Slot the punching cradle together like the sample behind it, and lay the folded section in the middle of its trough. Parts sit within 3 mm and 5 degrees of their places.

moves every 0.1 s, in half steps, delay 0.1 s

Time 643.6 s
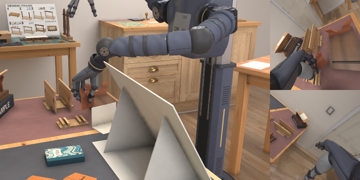C517 R440540686500600500411500454096t515488623i521606624m504606625r487607622l472604602e496489771 L459605567503599489582492444002t517461623i521442624m504446621r488448620l473445608e553545544

L530496534497538492500
L532498535496538491500
L532498535495540493500e492490503
L531496532497540494500
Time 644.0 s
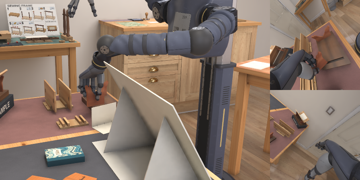C517 R440540686500600500411500454096t515488623i521606624m504606625r487607622l472604602e496489771 L466605574505599485563486423002t517461623i521442624m504446621r488448620l473445608e553545544

L531496532497538492500
L531496532497536492500
L526498527497532494500
L522502523497526496500
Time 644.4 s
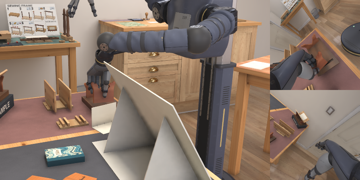C517 R440540686500600500411500454096t515488623i521606624m504606625r487607622l472604602e496490771 L472604580505598481538481409002t517461623i521442624m504446621r488448620l473445608e551544545

L514514516499518497500
L507522508
L504518502501502498500
hold
